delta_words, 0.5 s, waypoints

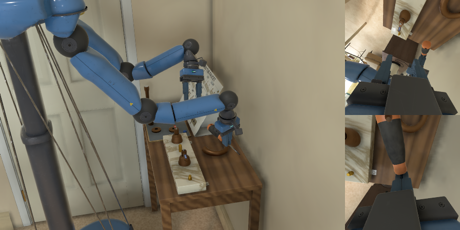R 181 845 1336, 1 97 22, 84 -13 52, 5. L 48 689 1457, -2 81 -58, 93 22 28, 48. Base. Camera 1009, -3 47 88, 100 6 0

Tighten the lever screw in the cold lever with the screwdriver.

R left 103 up 59 away 13 tipaway 32 cw 25 tipleft 12 close 5 L right 9 up 35 near 18 cw 3 tipright 2 B500500500
